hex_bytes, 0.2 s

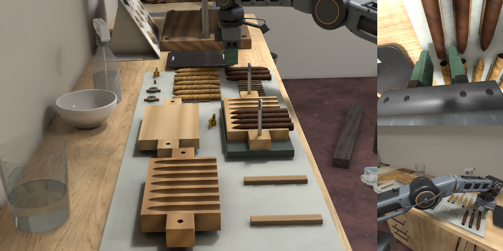R 109 497 1647, 0 100 0, -1 0 -100, 28. Base. Camera 557, -1 40 92, 100 3 0

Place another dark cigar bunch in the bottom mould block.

8048068C3800800800B3C800800800
